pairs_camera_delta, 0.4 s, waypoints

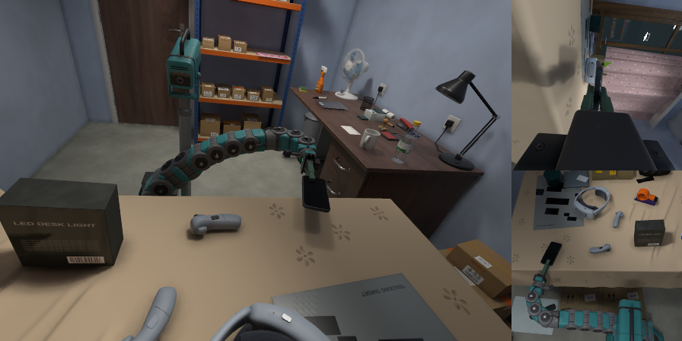R 182 33 812, -9 52 -85, 14 -84 -53, 10. Camera 544, 14 -83 -54

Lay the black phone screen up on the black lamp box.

position x=-116 y=-51 z=-100 rotation rx=+0.8 ry=-3.2 rz=-0.9 grip=-10
